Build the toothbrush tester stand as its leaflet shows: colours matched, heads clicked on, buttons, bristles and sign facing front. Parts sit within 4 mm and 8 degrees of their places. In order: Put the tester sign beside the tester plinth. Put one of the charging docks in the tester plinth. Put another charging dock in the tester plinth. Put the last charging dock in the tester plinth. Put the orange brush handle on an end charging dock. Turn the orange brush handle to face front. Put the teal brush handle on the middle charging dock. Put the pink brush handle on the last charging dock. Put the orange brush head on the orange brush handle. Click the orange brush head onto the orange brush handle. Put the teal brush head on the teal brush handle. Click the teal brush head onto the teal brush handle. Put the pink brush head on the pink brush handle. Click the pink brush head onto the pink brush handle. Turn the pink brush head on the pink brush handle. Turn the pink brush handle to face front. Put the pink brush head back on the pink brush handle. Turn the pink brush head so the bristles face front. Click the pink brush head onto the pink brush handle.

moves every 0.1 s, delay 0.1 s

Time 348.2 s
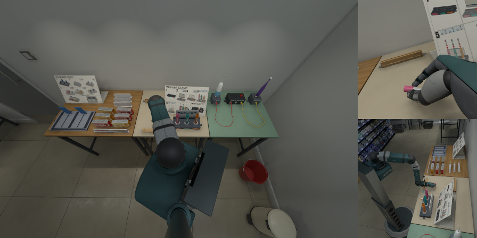C557 R439747415429558541550500587003t515533624i516558626m506544569e465632362 E436557

R509488499495496489500
R510484498494495487500
R512482497493494485500
R513482497493493485500
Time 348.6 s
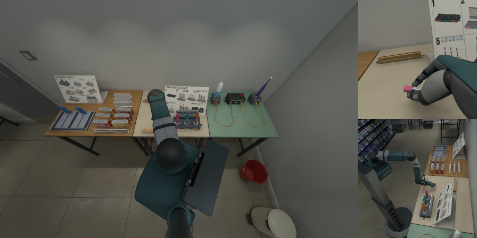C557 R443743414438571532545499589003t515533624i516558626m506544569e466620364 E436557

R514481497493492485500
R515480497494491485500t502506499i501495499m500500499
R515480497495490485500i501496499
R516480496496489485500i501495498
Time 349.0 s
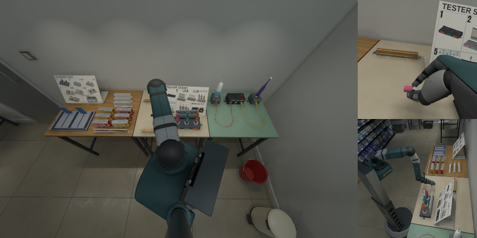C557 R450735412453586518534498594002t516534624i516558626m506544569e470604365 E436557

R516479496497489486500m500500499
R516479496497488486500t500504499i500496499
R517479496498488486500
R517479495499488487500
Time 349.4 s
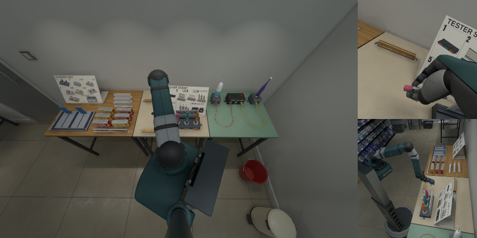C557 R458727409471595507517497599002t517534625i516558625m506544567e474591364 E436557

R517479495499488487500
R517479495500487487500
R517479494501487487500
R518479494502487487500
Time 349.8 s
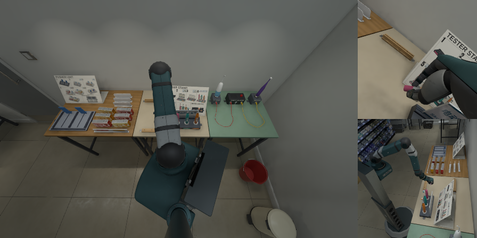C557 R466717407490599503497497600002t517534625i516558626m506544567e478580361 E436557

R518480494502487487500
R518480494503487487500
R518480494503488487500
R517480494504488488500
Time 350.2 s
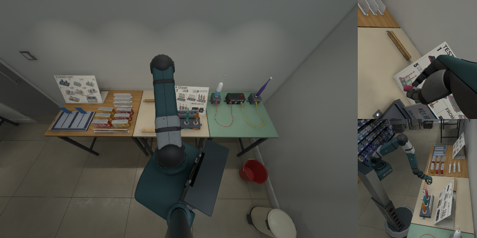C557 R475708404509599507476495597002t517534625i516558626m506544567e482570357 E436557

R518480494505488487500
R518481493505488487500
R518482493506489487500
R518483493507490487500
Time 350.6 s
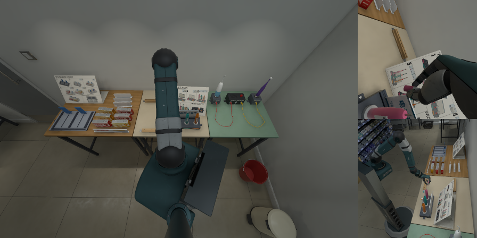C557 R483699402526595517458495591002t517534625i516558626m506544567e485563353 E436557

R517485493508490487500
R516490493508491487500
R514499494507493489500
R512508496507495491500
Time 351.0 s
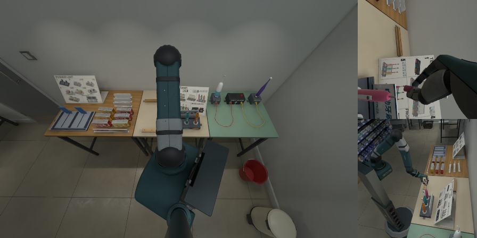C557 R490692399540585533444495582002t517534625i516558626m506544567e488559351 E436557

R508515498504497494500
R503518499
R501512499501500499500
hold
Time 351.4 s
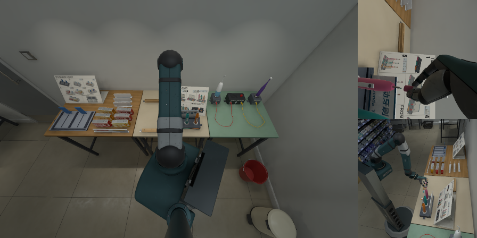C557 R494698398546579540439495579002t517534625i516558626m506544567e490567355 E436557

R500500500
R500500500500500500500
hold
hold
R499501501498499499500
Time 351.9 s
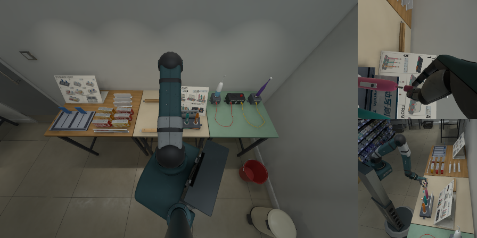C557 R494699398546579541439495579002t517534625i516558626m506544567e490568356 E436557

R498502501497498498500
hold
R499500500500499499500
hold
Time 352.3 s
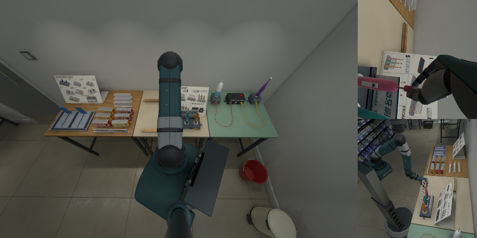C557 R494699398547579540437498578002t517534625i516558626m506544567e490568356 E436557

hold
R500501499
R501502499
R501502499
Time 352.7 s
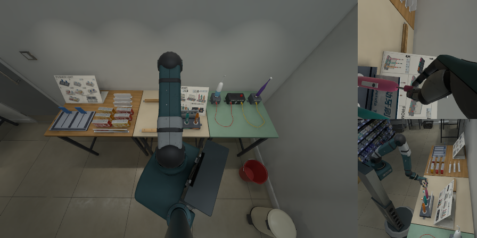C557 R494700398547578540437498578002t517534625i516558626m506544567e489568356 E436557

R500502499
R500503500
R500503500
hold
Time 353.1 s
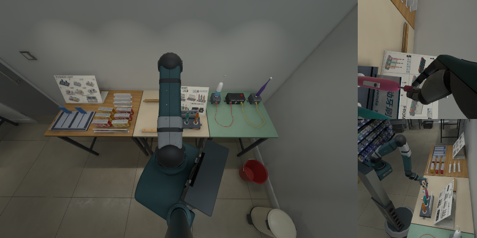C557 R494701398547578540437498578002t517534625i516558626m506544567e490569357 E436557

hold
hold
R500503500
R500505500
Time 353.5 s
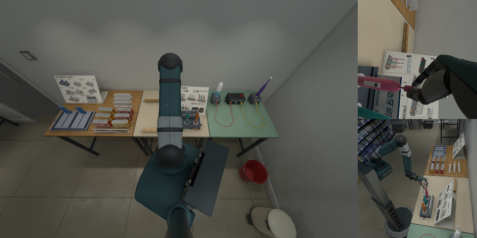C557 R494701398547578540437498578002t517534625i516558626m506544567e490569357 E436557

R500505500
R500505500
Rt499505499i501495499m500500501
hold
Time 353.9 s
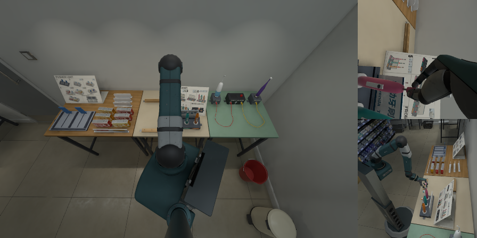C557 R494703398547578540437498578000t516535624i516557626m506544567e490572358 E436557

R500501500
hold
Rt501503499i500497499
Rt501501500i500499500
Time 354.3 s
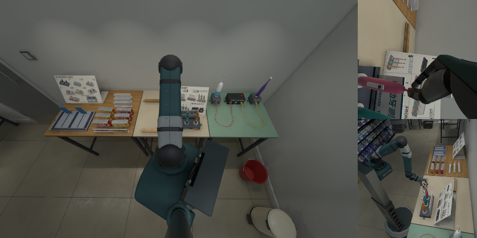C557 R494703398547578540437498578000t515538624i517554625m506544568e490572359 E436557

Rt500496501i499505501m500500501
Rt499494501i499507501
Rt500492500i499508500
Rt500492500i499509500m500500502
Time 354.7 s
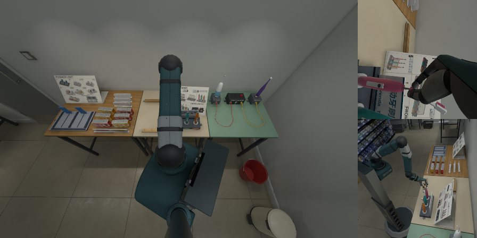C557 R494703398547578540437498578002t515534625i516558626m506544569e490572359 E436557

Rm500499503
Rm500499503
Rm500500502
Rm500500502
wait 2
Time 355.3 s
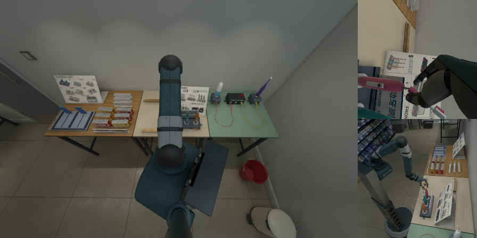C557 R494703398547578540437498578012t515528625i515566626m507543573e490572359 E436557

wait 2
R496492496
R491484492499498501500
R491481491497499502500
R493483494495502503500
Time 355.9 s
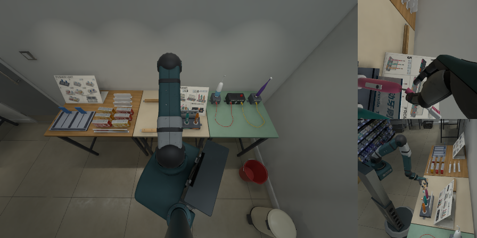C557 R492700396546579540436498577012t515528625i515566626m507543574e488568356 E436557

R497484498492505506500
R499485501490508508500
R500486502488510509500
R501485503488511509500
